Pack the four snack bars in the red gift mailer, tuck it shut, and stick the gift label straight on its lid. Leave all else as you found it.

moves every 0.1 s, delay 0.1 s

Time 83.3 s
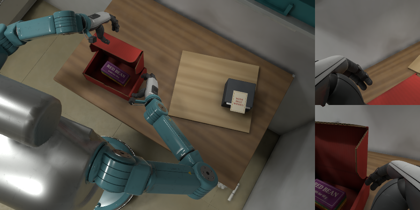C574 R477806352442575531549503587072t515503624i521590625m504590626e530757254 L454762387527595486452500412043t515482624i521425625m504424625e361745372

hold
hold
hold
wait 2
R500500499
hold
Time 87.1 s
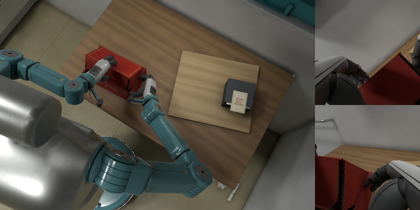C574 R475810354441574532551504586063t517508625i521584625m504587625e527760255 L449793363521592533456539419044t514483625i521424625m504424625e361765357

Rt499499500i500503500 L500502501
Ri500504500m500502500 Lt500497499
Rt498498500 L500503501
Ri500503500 L498508498504499499500t501497500i499501501
Rt499498500 L497514495508499498500
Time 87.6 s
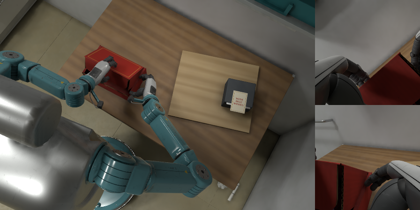C574 R476810354441574532551504586067t517507625i521587626m504589625e527760256 L449794363522591535457541420043t514483624i521424625m504424625e361766356

L496519494510499496500
L496520494510500495500i500502500e496508491
L495518492509501495500e496506492
L494514491505501496500i501502499
L492511488498502497500
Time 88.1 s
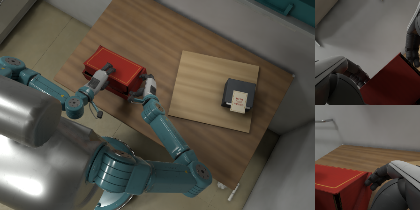C574 R476810354441574532551504586067t517506625i521588626m504590625e527760256 L447802360528582550461558428043t515482625i521424626m504424625e359770352

L491509487493503498500m500502500
L492511489490504499500t501500500
L494515493489504499500t500502500i500501499
L496516496490503499500i500499500
L497514498493502499500
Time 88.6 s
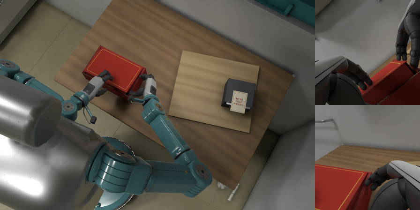C574 R476810354441574532551504586067t517506625i521588626m504590625e527760256 L444808354534587536458548423042t515481624i521426625m504423626e352770351

L498511499495502499500m500503499e496498503
Rt498498500 L499509500496501499500e497498503
L500506501
hold
hold
